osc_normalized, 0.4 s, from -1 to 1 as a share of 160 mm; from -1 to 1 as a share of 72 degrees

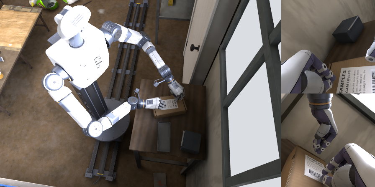R 502 198 80, 53 45 -72, 55 46 69, 0, tips 15 38 123, 18 49 125, 7 44 68, -10 42 61, -22 40 55. L 554 285 97, 28 -4 -96, -94 17 -28, 0, tips 12 -43 122, 22 -48 125, 3 -51 126, -13 -51 122, -27 -52 110. Base. Camera 812 -361 1435, -32 35 -88, 77 63 -3

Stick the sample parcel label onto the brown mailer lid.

[0.001, 0.005, -0.039, 0.000, 0.000, 0.000, 1.00, 0.002, 0.024, -0.009, 0.006, -0.025, -0.008, 0.000, 0.000, 0.000, 0.000, 0.000, 0.000, 0.000, 0.000, 0.000, 0.000, 0.000, 0.000, 0.000, 0.000, 0.000, 1.00, 0.000, 0.000, 0.000, 0.000, 0.000, 0.000, 0.000, 0.000, 0.000, 0.000, 0.000, 0.000, 0.000, 0.000, 0.000, 0.000, 0.000, 0.000]
